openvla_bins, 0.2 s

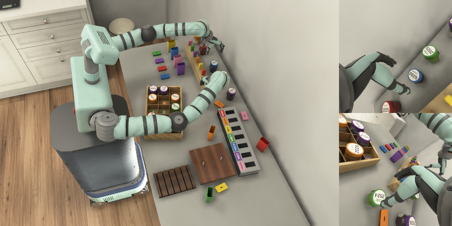R 191 -126 1513, -1 56 83, -34 -78 53, 72, tips 13 -3 105, 17 81 106, 3 81 106. L 264 -359 1652, 0 56 83, -98 14 -10, 72, tips 13 3 104, 17 -82 106, 4 -82 105. Base. Camera 2158, 0 -57 -82

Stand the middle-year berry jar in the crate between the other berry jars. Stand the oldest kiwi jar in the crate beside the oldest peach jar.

128 128 128 128 128 128 227 128 128 128 128 128 128 128 128 128 129 128 128 128 128 128 230 128 128 128 128 128 128 128 128 128 135 114 128
